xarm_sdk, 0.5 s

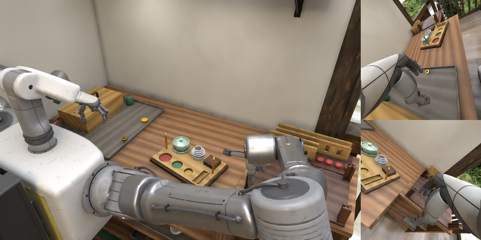R 446 -441 177, 0 0 -100, 100 9 0, 70, tips 12 8 134, 25 94 136, 6 94 135, -11 94 131. L 474 301 138, 4 -1 -100, -58 82 -4, 70, tips 11 -7 134, 25 -94 136, 6 -94 135, -11 -44 71. Base. Camera -247 -572 866, 71 41 -57, 49 -87 -2
right.set_servo_cartesian([446.4, -441.3, 176.7, 179.9, 0.0, 95.4])
right.set_gripper_position(571)
right.move_thumb(11.6, 7.9, 133.9)
right.move_index(24.7, 94.1, 135.7)
right.move_middle(6.4, 93.5, 135.3)
right.move_ring(-11.3, 94.2, 131.3)
left.set_servo_cartesian([474.2, 301.1, 138.1, -177.9, 1.6, -144.7])
left.set_gripper_position(573)
left.move_thumb(11.5, -7.5, 134.2)
left.move_index(25.3, -93.5, 135.7)
left.move_middle(6.5, -93.6, 135.1)
left.move_ring(-10.8, -43.7, 71.0)
base.move(0.0, 0.0, 0.0)

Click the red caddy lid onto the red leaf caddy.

right.set_servo_cartesian([446.4, -441.3, 176.4, 179.9, 0.0, 95.4])
right.set_gripper_position(573)
right.move_thumb(11.4, 7.4, 133.8)
right.move_middle(6.5, 93.4, 135.3)
right.move_ring(-11.3, 94.4, 131.3)
left.set_servo_cartesian([448.6, 425.8, 125.4, -178.6, 0.3, -155.3])
left.set_gripper_position(574)
left.move_thumb(11.5, -7.3, 134.1)
left.move_index(25.3, -93.6, 135.7)
left.move_ring(-10.8, -44.0, 70.3)
base.move(-0.2, 0.1, 0.0)
